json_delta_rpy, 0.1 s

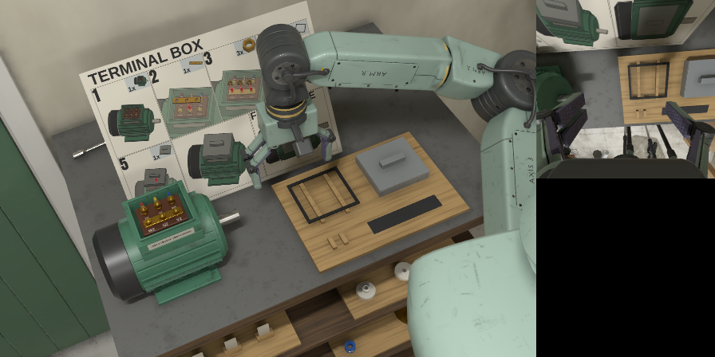R 583 246 995, 0 1 -100, 16 -99 -1, 116. Base. Camera -112 332 1855, 62 -4 -78, -17 -98 -8

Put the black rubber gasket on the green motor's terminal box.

{"arm": {"position": {"x": 3.7, "y": -14.2, "z": -14.2}, "rotation": {"roll": 0.1, "pitch": 0.2, "yaw": 0.9}}}
